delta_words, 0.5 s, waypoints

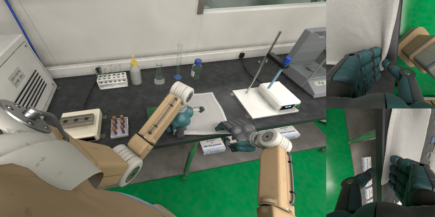R 333 685 420, -22 78 59, -14 -62 77, 38, tips 0 -26 180, 43 38 184, 14 38 184, -14 38 184, -43 38 184. L 71 661 440, 0 100 3, 17 3 -99, 2, tips 0 17 181, 43 -10 184, 14 -10 184, -14 -10 184, -43 -10 184. Camera 689, 0 75 66, 100 0 0

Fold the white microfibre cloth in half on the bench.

R right 1 up 2 near 4 tipaway 0 close 9t500509500i500498500m500498500r500498500l500509500 L down 2 near 1 tipaway 0 close 2t500486494i500506497m500506497r500506497l500506497
